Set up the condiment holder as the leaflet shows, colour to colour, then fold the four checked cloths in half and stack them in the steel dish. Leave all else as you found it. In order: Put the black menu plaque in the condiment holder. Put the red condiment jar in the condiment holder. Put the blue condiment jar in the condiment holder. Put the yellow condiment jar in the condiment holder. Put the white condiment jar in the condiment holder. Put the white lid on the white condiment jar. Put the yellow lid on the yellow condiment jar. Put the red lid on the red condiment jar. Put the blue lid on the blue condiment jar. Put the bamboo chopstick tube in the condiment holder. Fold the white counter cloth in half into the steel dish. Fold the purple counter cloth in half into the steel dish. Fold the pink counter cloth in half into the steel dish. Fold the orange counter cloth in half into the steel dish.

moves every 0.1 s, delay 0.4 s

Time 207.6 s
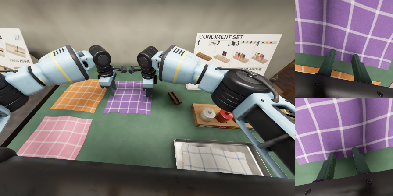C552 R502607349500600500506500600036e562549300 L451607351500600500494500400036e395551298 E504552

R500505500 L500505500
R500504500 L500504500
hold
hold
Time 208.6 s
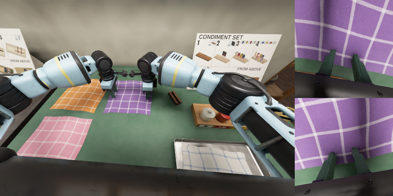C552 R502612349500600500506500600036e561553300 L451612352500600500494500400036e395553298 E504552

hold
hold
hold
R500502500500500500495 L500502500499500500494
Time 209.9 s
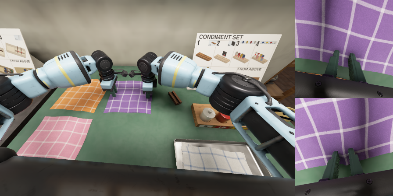C552 R502612349500600500506500600021e561553300 L451612352500600500494500400021e395553298 E504552

R500502500500501500495 L499502500500500500495
hold
R501502500500500500500
R501502501500500500496 L500502499499500500496
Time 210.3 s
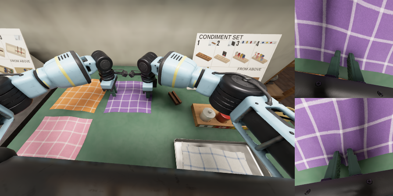C552 R502612349500600500506500600016e561553300 L451612352500600500494500400016e395553298 E504552

hold
R500502500500500500503 L500502500500500500503
R500502500500500500497 L500502500500500500497
hold
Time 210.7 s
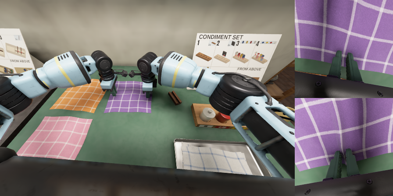C552 R502612349500600500506500600011e561553300 L451612352500600501494501400011e395553298 E504552

hold
hold
hold
R500502500500500500504
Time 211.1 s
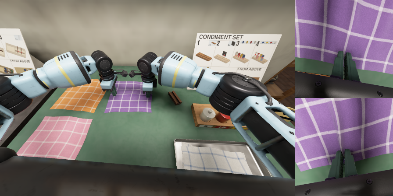C552 R502612349500600500506500600006e561553300 L451612352500600500494500400005e395553298 E504552

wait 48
L500498500
L500493499500500500540
L501492500500500500540
L501494500500500500540
L500497500500500500540
L499499500500500500540
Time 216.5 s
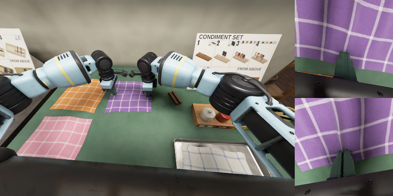C552 R502612349500600500506500600002e561553300 L451611352500600500494500400000e395553298 E504552

L500503500500500500540
L500506500500500500540
L500507500499500500528
L500506501
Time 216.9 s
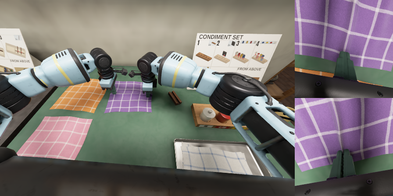C552 R502612349500600500506500600002e561553300 L451609351500600500494500400000e395552298 E504552

L500505501500500500500e501499501
L500504500e499498500
hold
hold
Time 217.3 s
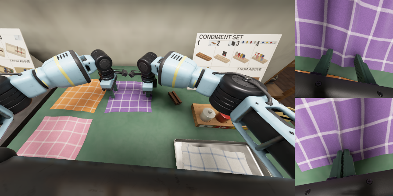C552 R502612349500600500506500600002e561553300 L451611351500600500494500400047e395553298 E504552

hold
L500502500500500500494
hold
hold
hold
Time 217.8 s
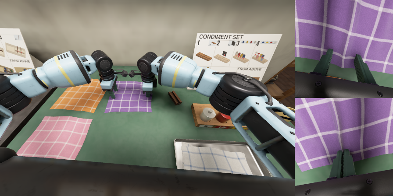C552 R502612349500600500506500600002e561553300 L451612351500600500494500400047e395553298 E504552

L500502500499500500497
hold
hold
hold
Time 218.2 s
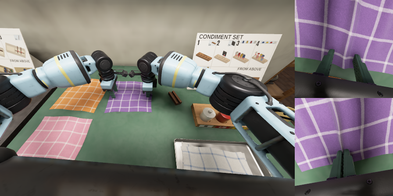C552 R502612349500600500506500600002e561553300 L451612352500600501494501400042e395553298 E504552

L500502499500500500495
hold
hold
hold
L500502500499500500496
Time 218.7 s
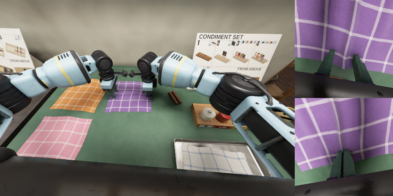C552 R502612349500600500506500600002e561553300 L451612352500600500494500400039e395553298 E504552

hold
hold
hold
L499502499500500500495
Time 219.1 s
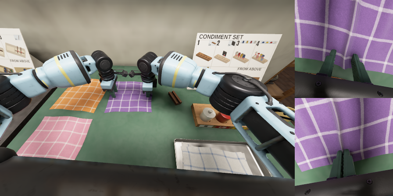C552 R502612349500600500506500600002e561553300 L451612351500600501494501400030e395553298 E504552

hold
hold
L500502500
L500502500499500500497
hold
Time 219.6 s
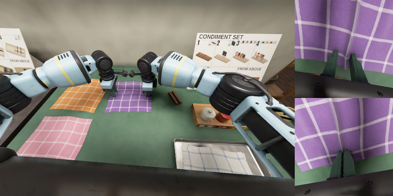C552 R502612349500600500506500600002e561553300 L451612352500600501494501400025e395553298 E504552

hold
hold
L499502499500500500495
hold
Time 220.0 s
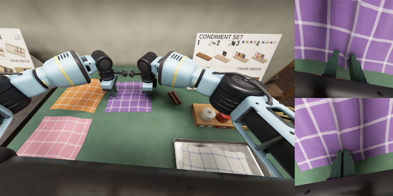C552 R502612349500600500506500600002e561553300 L451612352500600500494500400023e395553298 E504552

hold
hold
L500502500499500500497
hold
hold
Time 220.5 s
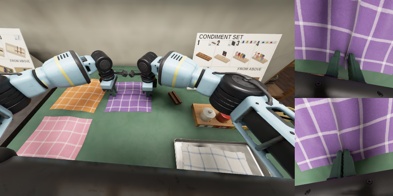C552 R502612349500600500506500600002e561553300 L451612352500600501494501400018e395553298 E504552

hold
L499502499500500500495
hold
hold
L500502500
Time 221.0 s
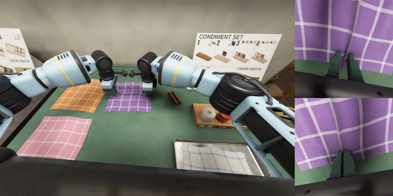C552 R502612349500600500506500600002e561553300 L451612352500600500494500400015e395553298 E504552

L500502500499500501497
hold
L499502501500501500500
hold
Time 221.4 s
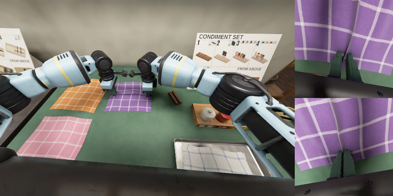C552 R502612349500600500506500600002e561553300 L451612351501600501494501400010e395553298 E504552

L499502500500500500497
hold
hold
hold
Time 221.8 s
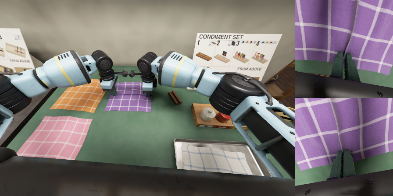C552 R502612349500600500506500600002e561553300 L451612351500600500494500400006e395553299 E504552

hold
L500502501500500500504
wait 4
R500498501 L499498500
R501494501 L499493500
R501487500 L500487501
R500483499 L500483501
R500481500 L500481500
R500481500 L500481500
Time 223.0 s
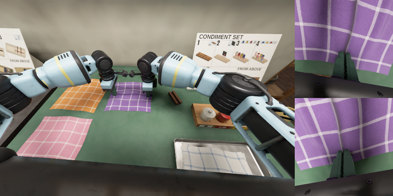C552 R502611349500600500506500600002e561552300 L451611351500600500494500400002e395553298 E504552

R500481500e501488501 L500481500
R500482500e500487501 L500481500
R500481501 L499482500
R500481500 L500482500
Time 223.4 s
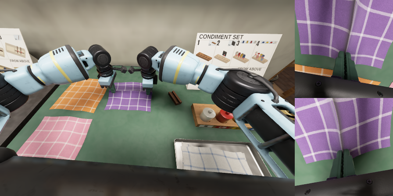C552 R502606349500600500507500600002e562549300 L451606351500600500494500400002e395550298 E504552

R500481500 L500482500
R501482500 L500481500
R501482500 L500481500
R500481501 L500482500
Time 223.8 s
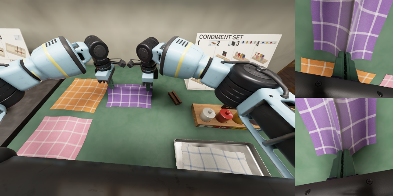C552 R502597349500600500506500600002e562545301 L451597351500600500494500400002e394547299 E504552

R500481500 L500482500e501488501
R500482500 L500481501
R500481500 L500481500
R500482500 L500482500
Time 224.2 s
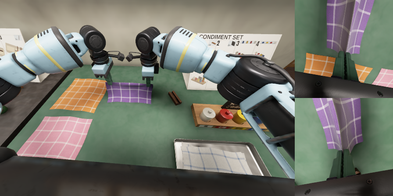C552 R502589349500600500506500600002e562541301 L451589351500600500493500400002e395543299 E504552

R500482500 L500482500
R501482500 L500482500
R500485500 L500485500
R500489500 L500489500
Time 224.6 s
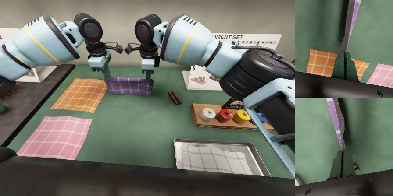C552 R502581349500600500506500600002e561537301 L451581351500600500494500400002e395539300 E504552

hold
R500499500
hold
L499500500
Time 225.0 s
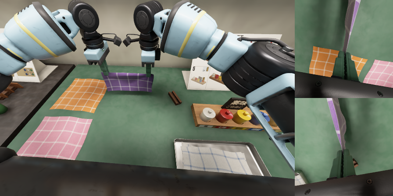C552 R502573349500600500506500600002e561533301 L451573351500600500493500400002e396536300 E504552

hold
hold
hold
hold
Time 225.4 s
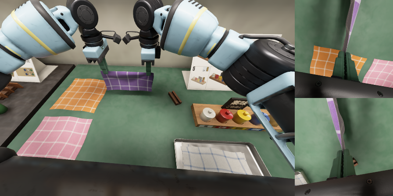C552 R502572349500600500506500600002e560532301 L451572351500600500493500400002e396535300 E504552

hold
hold
hold
hold
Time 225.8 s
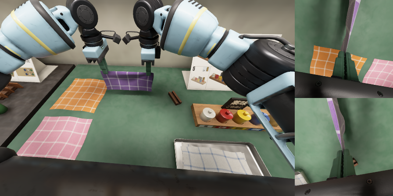C552 R502572349500600500506500600002e560532301 L451572351500600500493500400002e396535300 E504552

hold
hold
B495498500
B485494500
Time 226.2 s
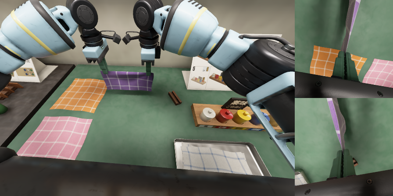C552 R502572349500600500506500600002e560532301 L451572351500600500493500400002e396535300 E504552

B473489500
B463484499
B453480499
L501499499 B446478499
B442476499
